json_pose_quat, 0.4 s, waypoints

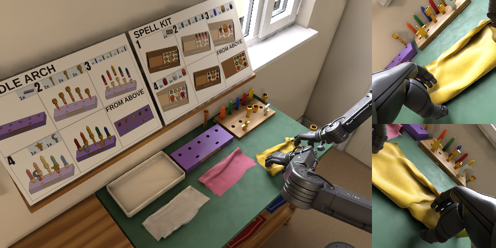R 531 -70 21, 0 0 -100, 100 -1 0, 46, tips 13 10 105, 18 68 105, 3 69 106, -10 69 102, -23 70 91. L 538 103 21, 0 0 -100, -100 0 0, 47, tips 12 -10 105, 18 -69 105, 4 -69 105, -11 -70 102, -23 -72 92. Base. Camera 203 905 1091, 53 -45 -72, -65 -76 0
{"right": {"position": [0.531, -0.070, 0.021], "rotation": [0.001, -0.709, -0.705, 0.001], "gripper": 0.046, "thumb": [0.013, 0.010, 0.105], "index": [0.018, 0.068, 0.105], "middle": [0.003, 0.069, 0.106], "ring": [-0.010, 0.069, 0.102], "little": [-0.023, 0.070, 0.091]}, "left": {"position": [0.538, 0.103, 0.021], "rotation": [0.001, -0.706, 0.708, 0.000], "gripper": 0.047, "thumb": [0.012, -0.010, 0.105], "index": [0.018, -0.069, 0.105], "middle": [0.004, -0.069, 0.105], "ring": [-0.011, -0.070, 0.102], "little": [-0.023, -0.072, 0.092]}, "base": [0.000, 0.000, 0.000]}

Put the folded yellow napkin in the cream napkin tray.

{"right": {"position": [0.530, -0.070, 0.013], "rotation": [0.000, -0.709, -0.705, 0.000], "middle": [0.003, 0.068, 0.105]}, "left": {"position": [0.538, 0.102, 0.013], "rotation": [0.000, -0.706, 0.708, 0.000], "thumb": [0.013, -0.010, 0.105], "index": [0.017, -0.069, 0.105]}}
